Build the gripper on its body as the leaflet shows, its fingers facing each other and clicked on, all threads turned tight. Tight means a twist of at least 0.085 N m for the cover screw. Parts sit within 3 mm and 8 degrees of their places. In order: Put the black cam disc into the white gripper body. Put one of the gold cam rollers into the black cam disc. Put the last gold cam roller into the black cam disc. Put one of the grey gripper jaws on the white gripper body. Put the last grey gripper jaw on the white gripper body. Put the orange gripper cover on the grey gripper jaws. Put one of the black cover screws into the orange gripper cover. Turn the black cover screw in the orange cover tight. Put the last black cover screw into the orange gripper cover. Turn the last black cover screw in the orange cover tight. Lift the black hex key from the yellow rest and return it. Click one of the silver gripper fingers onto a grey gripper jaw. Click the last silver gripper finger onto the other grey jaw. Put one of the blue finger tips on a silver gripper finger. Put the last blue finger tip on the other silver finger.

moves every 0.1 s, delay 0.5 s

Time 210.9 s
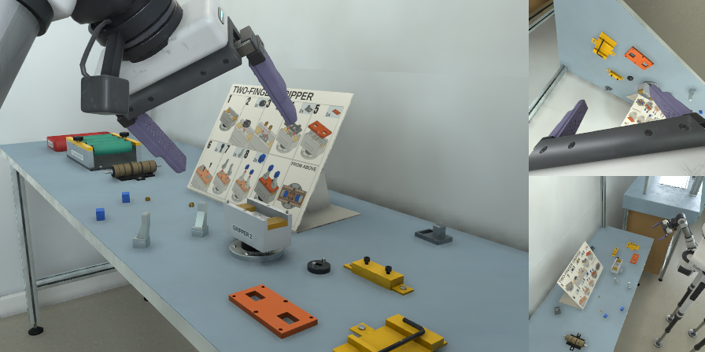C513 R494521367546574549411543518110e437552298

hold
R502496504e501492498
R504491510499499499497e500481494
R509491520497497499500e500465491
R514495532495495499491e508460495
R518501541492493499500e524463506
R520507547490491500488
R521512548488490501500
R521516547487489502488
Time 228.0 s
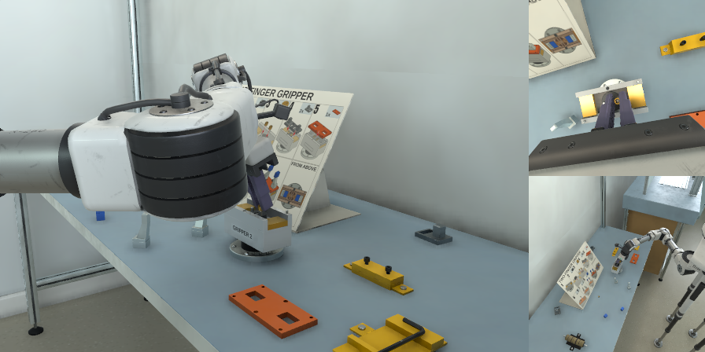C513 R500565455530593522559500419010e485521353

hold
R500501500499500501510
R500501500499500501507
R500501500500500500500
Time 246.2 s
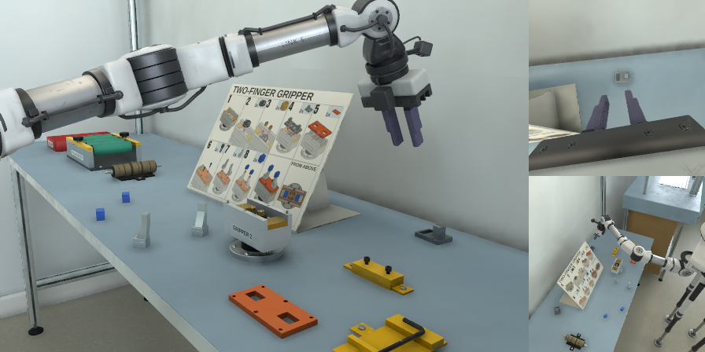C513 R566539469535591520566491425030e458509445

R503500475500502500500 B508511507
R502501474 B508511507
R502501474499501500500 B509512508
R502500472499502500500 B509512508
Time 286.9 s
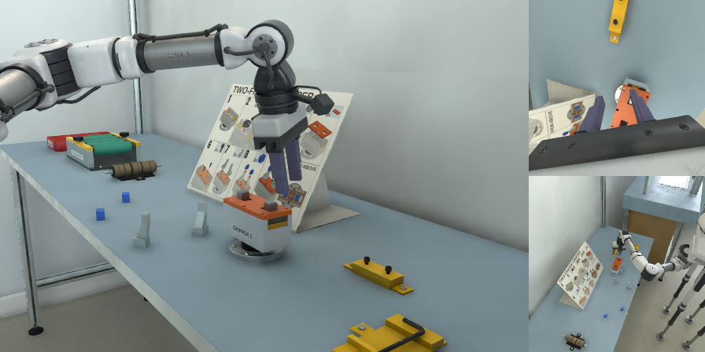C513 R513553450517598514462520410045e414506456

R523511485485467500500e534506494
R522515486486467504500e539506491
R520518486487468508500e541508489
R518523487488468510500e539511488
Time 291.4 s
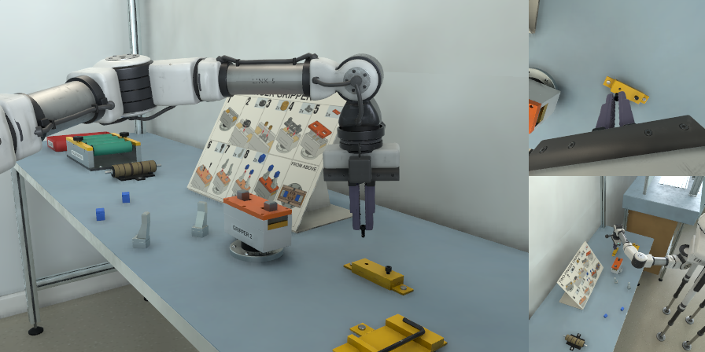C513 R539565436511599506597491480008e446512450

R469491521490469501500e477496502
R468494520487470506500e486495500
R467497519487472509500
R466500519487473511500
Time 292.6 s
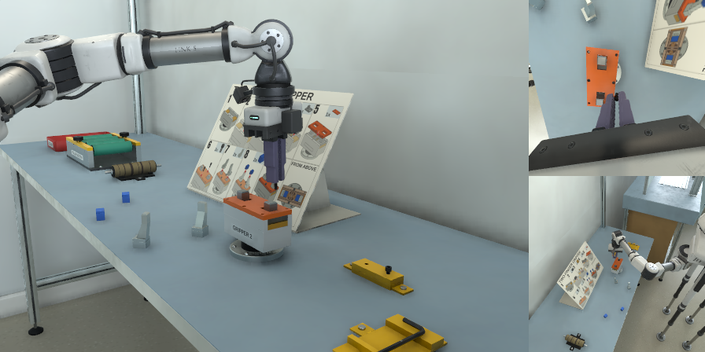C513 R506553458503600502557497582008e414505456

hold
R500500500
hold
R500501500
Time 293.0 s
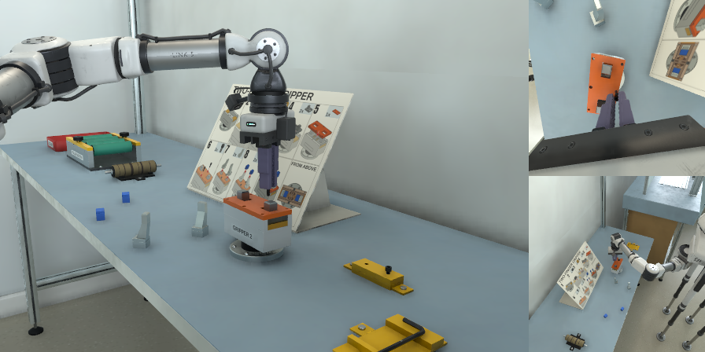C513 R503557460500600500550500586008e412505456

R500504500
R500508500
R500510500
R500509500
R500508500
R500507500
hold
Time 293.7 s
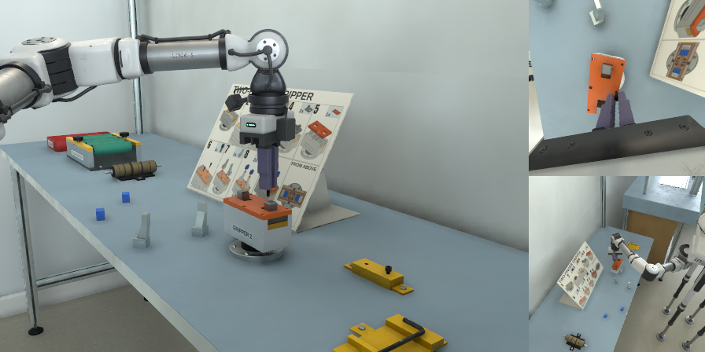C513 R503557460500600500550500587008e412506456

hold
R500503501500514500500
R500503501500531500500e500505501
R500503501500546500500
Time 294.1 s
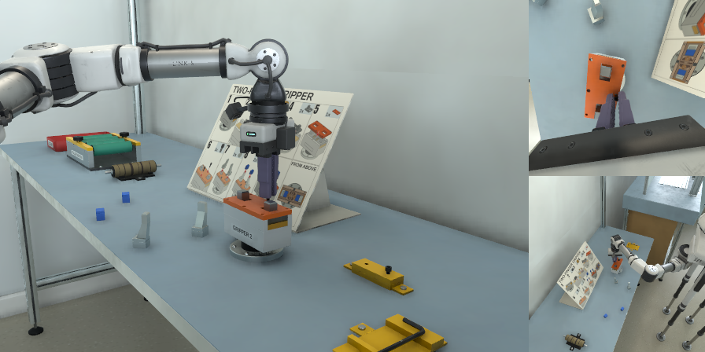C513 R503561460500600500550500587008e412508457

R500503500500554500500e500507501
R500503500500559500500
R500503500500560500500e501507501
R500502500500560500500
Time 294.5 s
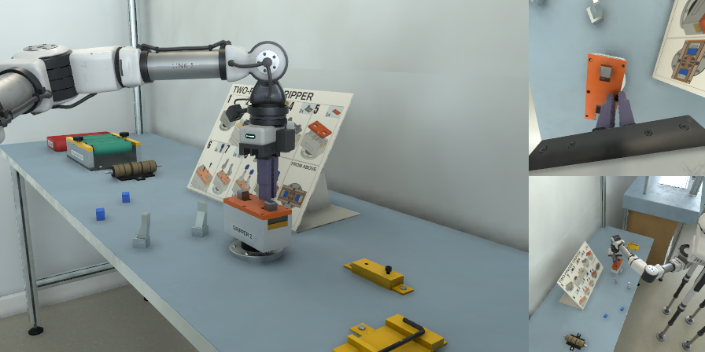C513 R503562460500600500551500586008e412509457

R499502500500560500500
R499502500501560501500e501507501
R499502500501559501500
R499502500500559501500e501506501
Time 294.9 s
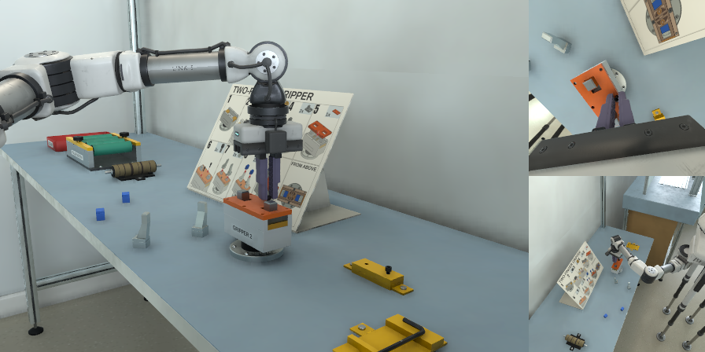C513 R503562460500600500596500527008e412511457

R499502500500560501500
R498502500500560501500e500503500
R498502501500560501500
R498502501500560501500e500504500
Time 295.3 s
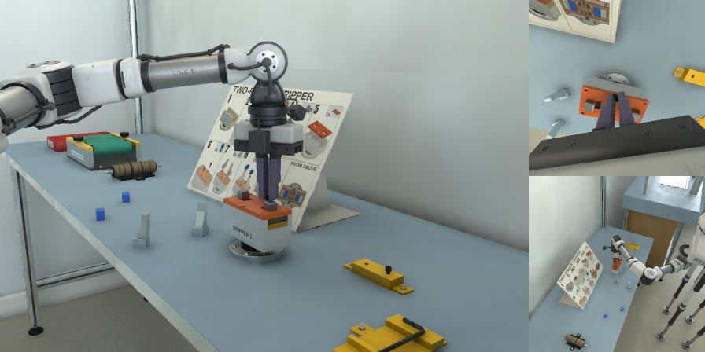C513 R503562460501600500589499455008e412515458

R498502501500560500500
R498502501501559500500e499505501
R498502502501559500500
R498502502501560501500e500501500
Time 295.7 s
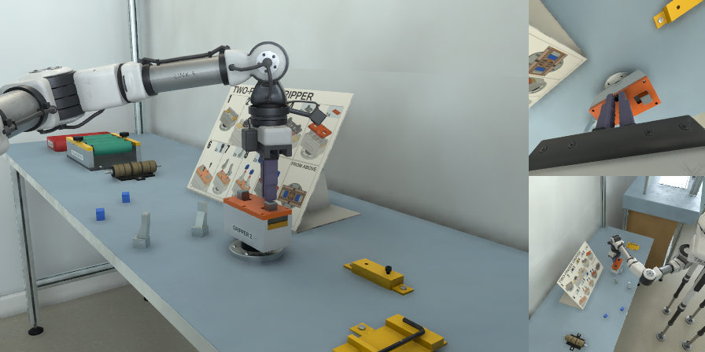C513 R503562460501600500517500401008e413517458

R499502502500560501500
R499502502501560501500e501502500
R499502502501559500500
R499502502501559500500e499502500
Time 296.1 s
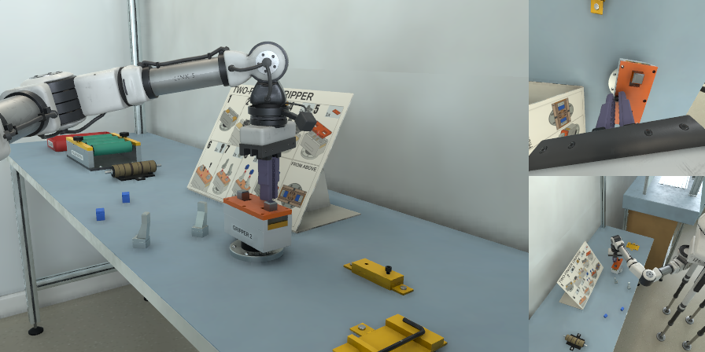C513 R503562460501600500438500421009e413519458

R500502502500560500500e499499500
R500502502500560500500e497488499
R500502502500558500500
R500502502501551500500e499498500
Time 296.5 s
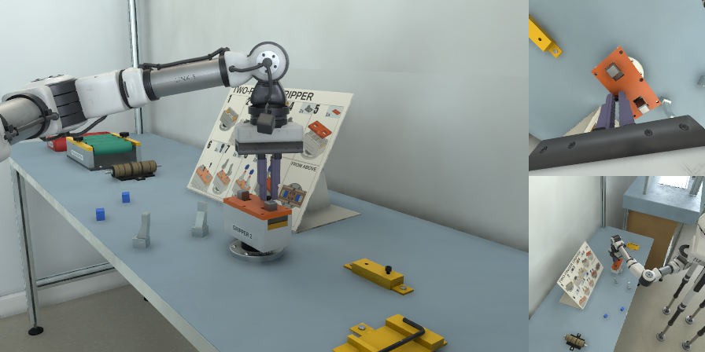C513 R503562460500600500400500494008e413520458

R500502502501541500510
R500502502500525500508
R501502502500510500500
hold
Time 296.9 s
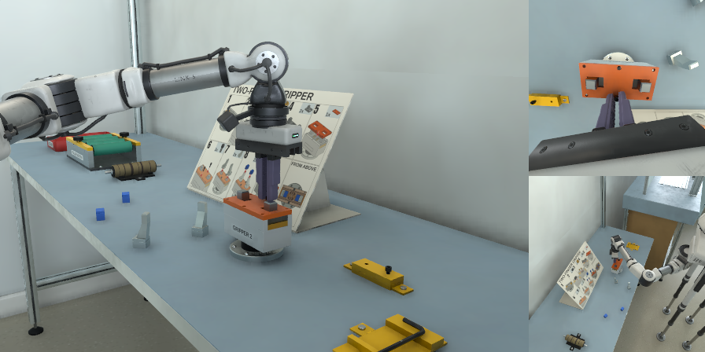C513 R503562460500600499428500570008e413519458

R500500500
hold
hold
hold
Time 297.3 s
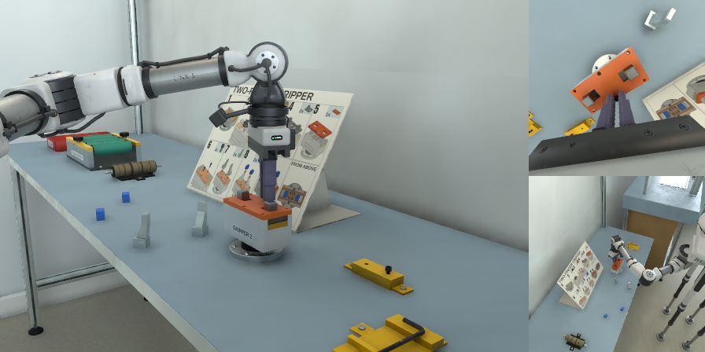C513 R503562460500600500478500597009e413519458

hold
hold
R500500500500482500500e499497500
R500500500500463500500
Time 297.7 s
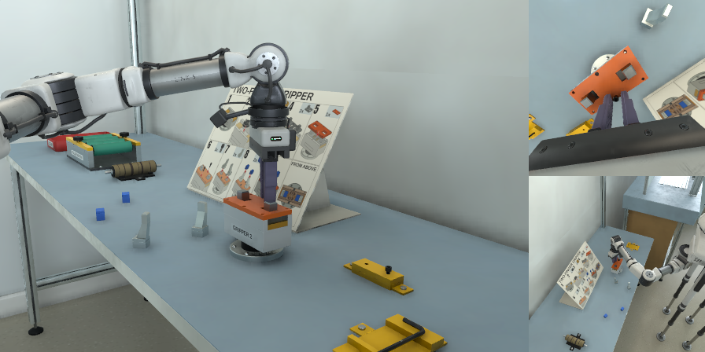C513 R503562460500600500479500598016e413519458

R500500500500450500500e499493499
R500501500500445500500
R500500500500442500500
R500499500500441500500e499495500
R500500500500441500500
R500500500500441500500e498491499
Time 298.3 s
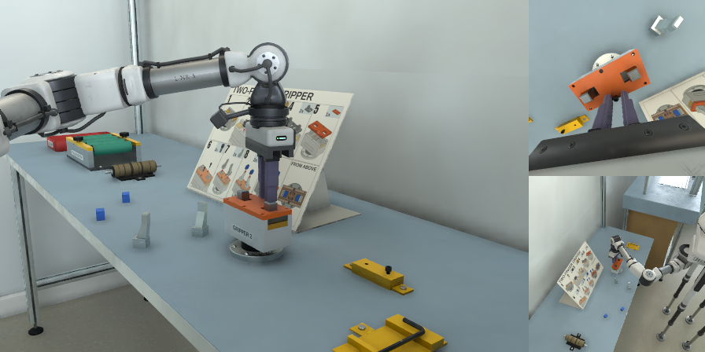C513 R503562460500600500456500590016e413518458

R500501500500441500500
R500499500500440500500e499493499
R500499500500441500500
R500500500500441500500e499492499
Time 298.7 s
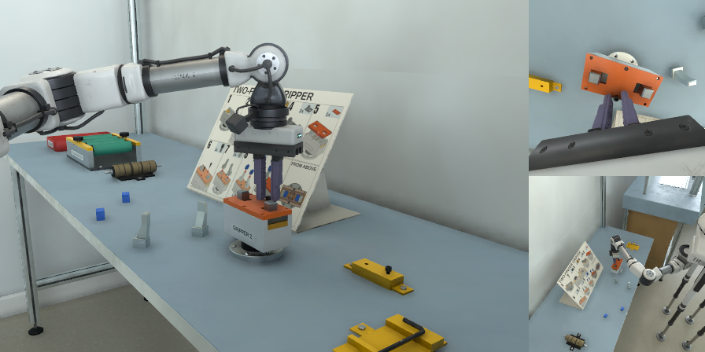C513 R503562460500600500405500531016e413517458

R500501500500441500500
R500500500500441500500e499489498
R500500500500441500500
R500499500500441500500e499490498
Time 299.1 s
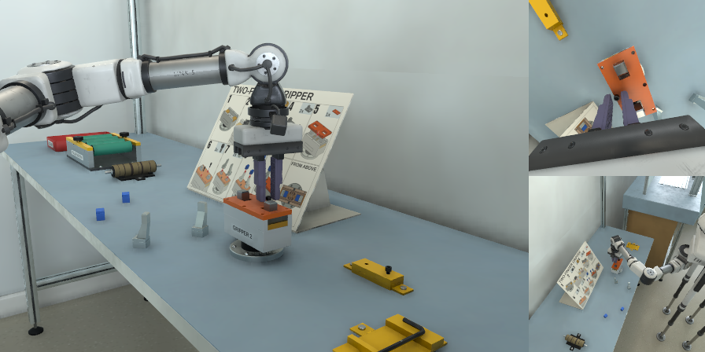C513 R503562460500600500413500450016e412514458

R500500500500441500500
R500500500500441500500e499490498
R500500500500441500500
R500499500500441500500e499487497
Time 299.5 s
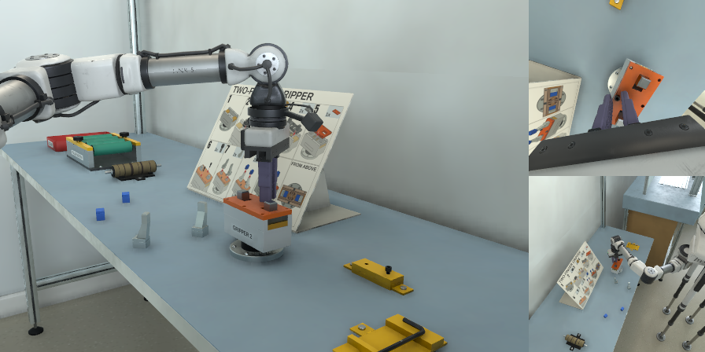C513 R503562460500600500479500402016e412511457

R500500500500441499500
R500500500500441499500e499488497
R500500500500441500500
R500499500500441500500e501486496
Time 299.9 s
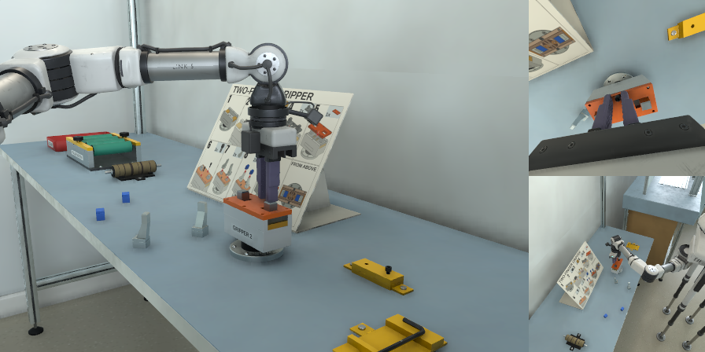C513 R503562460500600500558500419016e412507456

R500500500499441500500
R500500501500441499500e500485495
R500500500500446499500
R500499500500454500500
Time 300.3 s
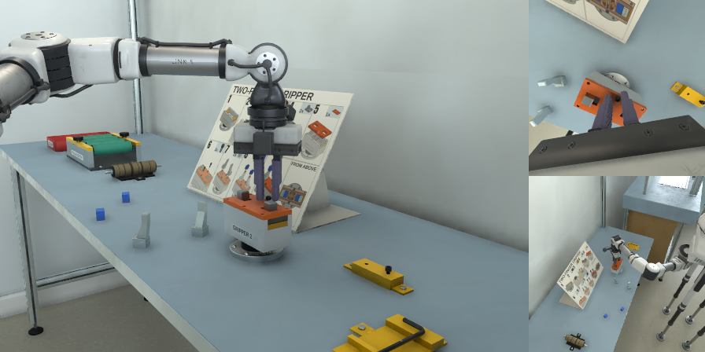C513 R503562460500600500599500489016e411503455

R500500500499472500500e501493497
R500500500500489500500
R500500500
R500500500500500500484
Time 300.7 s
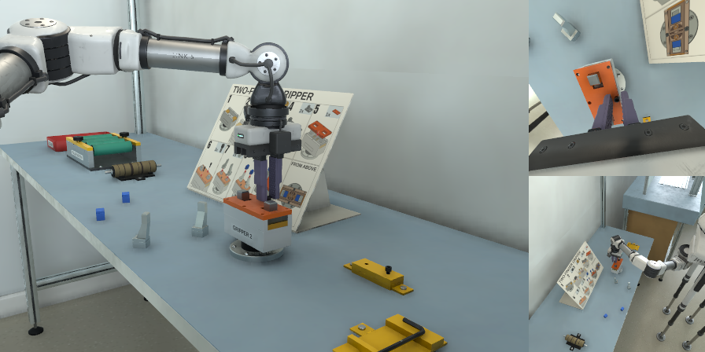C513 R503562460500600500575500566016e412498454

R500500500
hold
hold
hold
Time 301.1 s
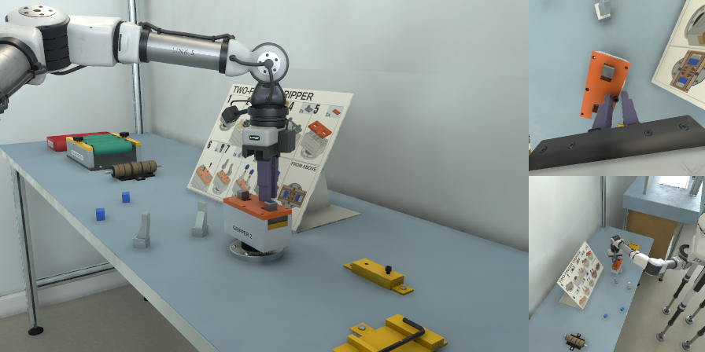C513 R503562460500600500540500592016e412494452

hold
R501500501500503500500
R501500501501518500500
R501500501501537499500
R501500501500550499500e498511504
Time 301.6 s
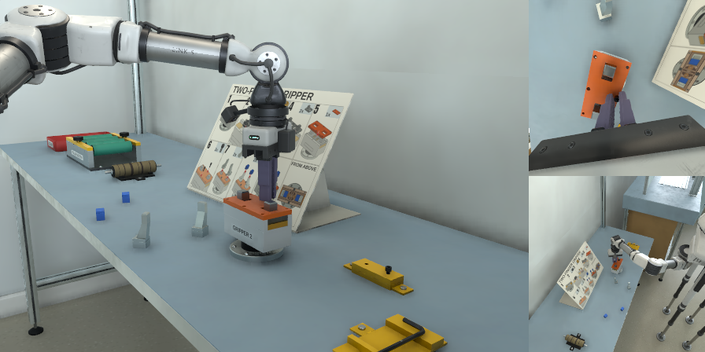C513 R503562460500600500540500592010e412494452

R500500500500556500500
R500500500500559500500
R500500500500560500500e500513504
R500500500500559500500
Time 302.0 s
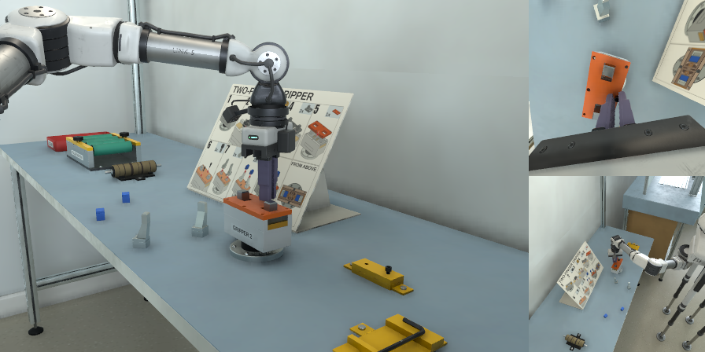C513 R503562460499600500548500588009e412495453

R500500500500559500500e500510503
R499500500500559501500
R499500500501559501500e500509502
R499500500501559500500
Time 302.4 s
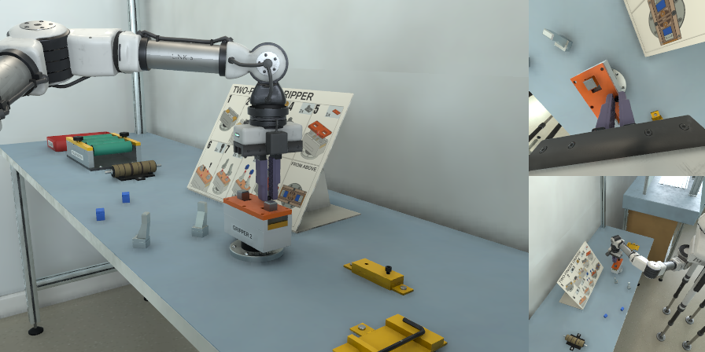C513 R503562460500600500595500530009e412501455

R499500500500559500500e500509502
R498500500500559501500
R498500500500559501500e501506501
R498500500500559501500
